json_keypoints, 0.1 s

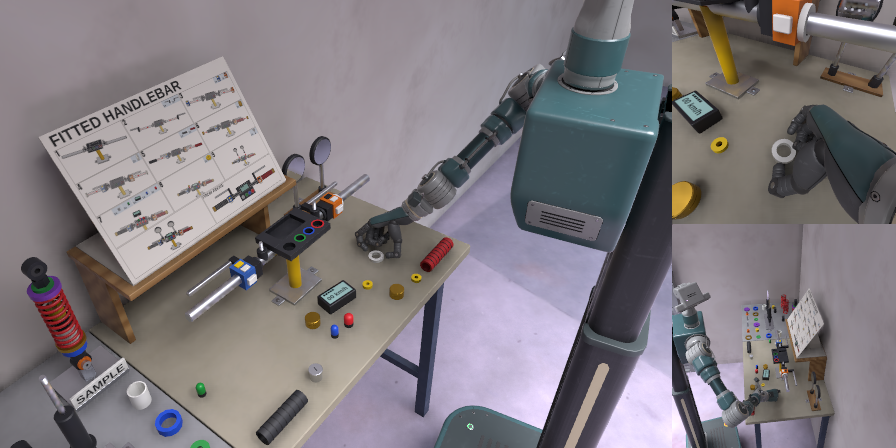R 430 -119 9, 0 53 -85, 100 0 0, 30, tips 16 15 107, 16 78 107, 6 44 74, -10 40 66, -22 39 59. Base. Camera 14 817 924, 38 -68 -62, -88 -46 -3
{"arm": {"points": [430.1, -183.1, 110.3, 404.9, -119.2, 8.7, 455.3, -119.4, 8.6], "thumb": [15.9, 15.4, 107.1], "index": [15.9, 78.2, 107.5], "middle": [5.9, 43.6, 73.9], "ring": [-9.9, 40.0, 65.9], "little": [-21.5, 39.1, 59.4]}, "base": [0.0, 0.0, 0.000]}

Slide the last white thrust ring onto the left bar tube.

{"arm": {"points": [430.3, -180.7, 99.4, 405.3, -116.8, -2.2, 455.5, -117.1, -2.4], "thumb": [15.8, 15.7, 106.8], "index": [15.7, 78.2, 107.4], "middle": [5.9, 43.1, 73.4], "ring": [-10.0, 40.5, 65.3], "little": [-21.2, 39.3, 59.6]}}
